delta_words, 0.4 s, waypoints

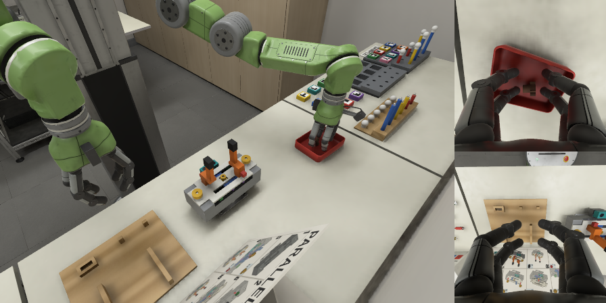R -253 383 311, 0 100 0, 74 0 67, 26, tips 18 -21 146, 18 21 147, -18 21 146, -18 -21 146. L 268 552 605, 0 100 -1, -57 -1 -82, 36, tips 18 26 146, 18 -26 147, -18 -26 147, -18 26 146. Base. Camera 582, -4 69 72, 100 6 0

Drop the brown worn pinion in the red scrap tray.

R near 1 tipaway 0 close 1t500500500i500500500m500500500r500499500 L left 10 up 60 away 10 close 1t500500500i500500500m500500500r500500500 B501500499
